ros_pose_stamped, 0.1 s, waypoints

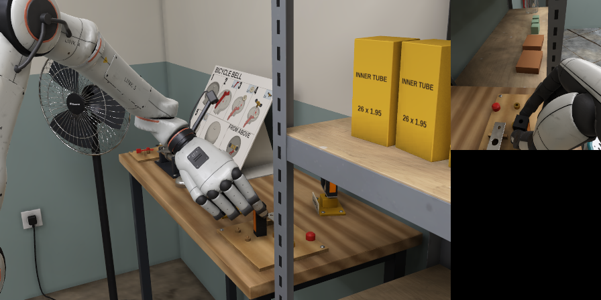R 648 -59 74, 52 -35 -78, -57 -82 -1, 9, tips 21 45 177, 22 88 178, 9 62 105, -14 57 94, -30 55 84. Camera -137 -647 506, 73 62 -30, 64 -77 -4
pose: {position: {x: 0.6476, y: -0.0594, z: 0.0743}, orientation: {x: 0.901, y: -0.281, z: 0.317, w: 0.095}}
gripper: {position: 0.0087}
thumb: {thumb_x: 0.0214, thumb_y: 0.0451, thumb_z: 0.1769}
index: {index_x: 0.0219, index_y: 0.0879, index_z: 0.1783}
middle: {middle_x: 0.0093, middle_y: 0.0622, middle_z: 0.1050}
ring: {ring_x: -0.0137, ring_y: 0.0575, ring_z: 0.0937}
little: {little_x: -0.0299, little_y: 0.0554, little_z: 0.0843}

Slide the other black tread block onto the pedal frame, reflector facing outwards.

pose: {position: {x: 0.6477, y: -0.0593, z: 0.0738}, orientation: {x: 0.902, y: -0.278, z: 0.317, w: 0.093}}
gripper: {position: 0.0031}
thumb: {thumb_x: 0.0214, thumb_y: 0.0487, thumb_z: 0.1769}
index: {index_x: 0.0225, index_y: 0.0840, index_z: 0.1783}
middle: {middle_x: 0.0092, middle_y: 0.0624, middle_z: 0.1051}
ring: {ring_x: -0.0138, ring_y: 0.0568, ring_z: 0.0938}
little: {little_x: -0.0302, little_y: 0.0563, little_z: 0.0837}
